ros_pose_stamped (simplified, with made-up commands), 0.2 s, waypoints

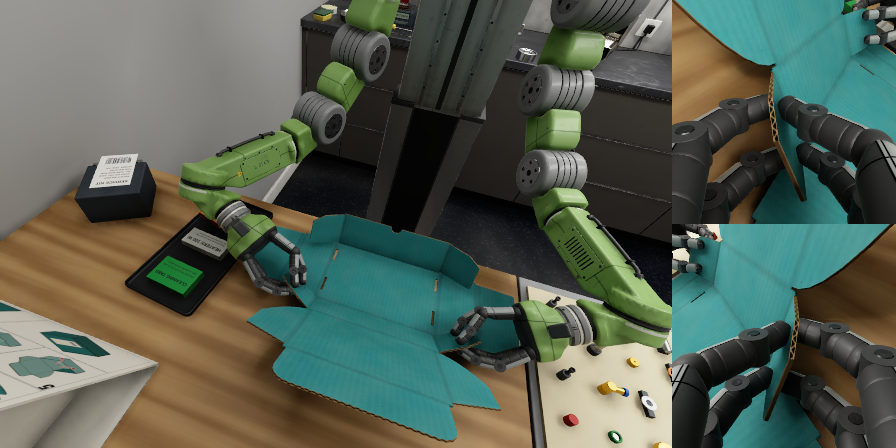R 593 -181 929, 34 86 -39, 80 -48 -36, 0, tips 19 -2 143, 18 12 147, -18 0 144, -18 -15 148. L 595 125 927, 31 -87 -39, -82 -45 36, 0, tips 18 3 145, 18 -13 147, -18 -1 143, -18 16 148. Base. Camera 879 -53 1427, -67 -15 -73, -30 95 9
right_pose: {position: {x: 0.5930, y: -0.1810, z: 0.9288}, orientation: {x: -0.769, y: -0.324, z: -0.386, w: 0.394}}
right_gripper: {position: 0.0000}
right_thumb: {thumb_x: 0.0185, thumb_y: -0.0019, thumb_z: 0.1432}
right_index: {index_x: 0.0184, index_y: 0.0122, index_z: 0.1467}
right_middle: {middle_x: -0.0184, middle_y: -0.0002, middle_z: 0.1437}
right_ring: {ring_x: -0.0184, ring_y: -0.0148, ring_z: 0.1484}
left_pose: {position: {x: 0.5950, y: 0.1254, z: 0.9265}, orientation: {x: 0.762, y: -0.337, z: 0.380, w: 0.401}}
left_gripper: {position: 0.0000}
left_thumb: {thumb_x: 0.0184, thumb_y: 0.0026, thumb_z: 0.1452}
left_index: {index_x: 0.0184, index_y: -0.0125, index_z: 0.1474}
left_middle: {middle_x: -0.0184, middle_y: -0.0011, middle_z: 0.1432}
left_ring: {ring_x: -0.0184, ring_y: 0.0159, ring_z: 0.1480}
base: {forward: 0.0000, left: 0.0000, turn_left: 0.000}

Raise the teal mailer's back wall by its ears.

right_pose: {position: {x: 0.5884, y: -0.1789, z: 0.9258}, orientation: {x: -0.659, y: -0.470, z: -0.454, w: 0.372}}
right_thumb: {thumb_x: 0.0185, thumb_y: 0.0070, thumb_z: 0.1382}
right_index: {index_x: 0.0184, index_y: -0.0148, index_z: 0.1331}
right_middle: {middle_x: -0.0184, middle_y: -0.0160, middle_z: 0.1342}
right_ring: {ring_x: -0.0184, ring_y: 0.0153, ring_z: 0.1336}
left_pose: {position: {x: 0.5910, y: 0.1290, z: 0.9245}, orientation: {x: 0.654, y: -0.480, z: 0.448, w: 0.376}}
left_thumb: {thumb_x: 0.0181, thumb_y: -0.0100, thumb_z: 0.1380}
left_index: {index_x: 0.0184, index_y: 0.0160, index_z: 0.1339}
left_middle: {middle_x: -0.0184, middle_y: 0.0129, middle_z: 0.1352}
left_ring: {ring_x: -0.0184, ring_y: -0.0128, ring_z: 0.1339}
